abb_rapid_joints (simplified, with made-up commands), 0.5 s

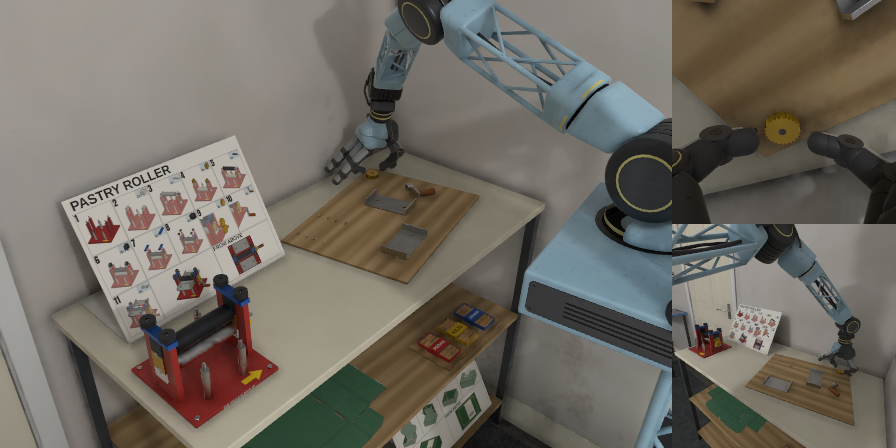R joints 8 66 -29 75 -137 -38 67, 838 -364 878, 17 -8 -98, 50 87 2, 44, tips 0 -35 158, 30 125 157, 0 32 160, -30 122 159. Torso joints 615. Camera -66 1014 1707, 51 -68 -52, -80 -60 -1
MoveAbsJ [8.4,65.6,-29.0,75.3,-136.7,-38.5,67.5], v10, fine, tool0;
g_MoveTo 43.8;
Set_thumb [0.0,-34.8,157.7];
Set_index [30.3,124.8,156.7];
Set_middle [0.0,32.3,160.1];
Set_ring [-30.3,122.3,159.2];
Set_torso [614.7];

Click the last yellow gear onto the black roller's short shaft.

MoveAbsJ [8.6,66.5,-28.6,75.2,-135.9,-37.2,67.0], v30, fine, tool0;
g_MoveTo 29.4;
Set_thumb [0.0,-28.0,157.7];
Set_index [30.3,125.7,156.7];
Set_middle [0.0,24.6,160.0];
Set_ring [-30.3,124.3,157.2];
